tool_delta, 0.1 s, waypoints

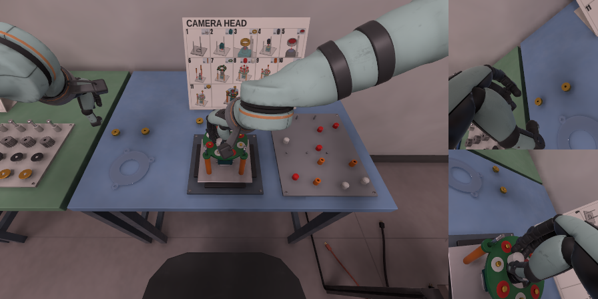R -10 357 277, 0 100 0, -63 0 78, 11, tips 12 29 104, 21 50 105, 6 53 105. L -284 307 316, 1 100 0, 35 0 -94, 25, tips 13 -13 91, 13 -66 91, 5 -36 63. Base. Head 0 48. Camera 509, 0 82 58, 100 0 0

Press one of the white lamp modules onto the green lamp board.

R502501515500501500489t503511497i498493498m499496498 L500500500500500500501t500500500i500500500m500500500 B500500500 E498495
